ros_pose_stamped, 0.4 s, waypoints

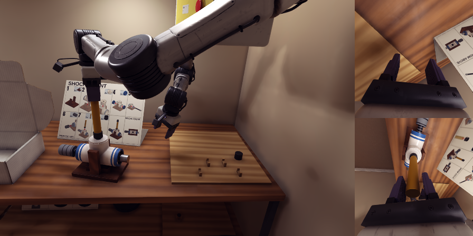R -381 108 313, 0 0 -100, 3 100 0, 38. L -118 150 129, -18 28 -94, -50 80 33, 60. Base. Camera -355 -631 539, 33 86 -39, 94 -34 6
right_pose: {position: {x: -0.3810, y: 0.1076, z: 0.3133}, orientation: {x: 0.013, y: 1.000, z: -0.002, w: 0.002}}
right_gripper: {position: 0.0381}
left_pose: {position: {x: -0.1175, y: 0.1498, z: 0.1294}, orientation: {x: 0.272, y: -0.947, z: -0.163, w: 0.047}}
left_gripper: {position: 0.0602}
base: {forward: 0.0000, left: 0.0000, turn_left: 0.000}

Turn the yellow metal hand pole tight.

right_pose: {position: {x: -0.3816, y: 0.1078, z: 0.3122}, orientation: {x: -0.421, y: 0.907, z: 0.000, w: -0.002}}
left_pose: {position: {x: -0.1176, y: 0.1497, z: 0.1292}, orientation: {x: 0.272, y: -0.947, z: -0.163, w: 0.047}}
base: {forward: -0.0001, left: 0.0000, turn_left: 0.000}
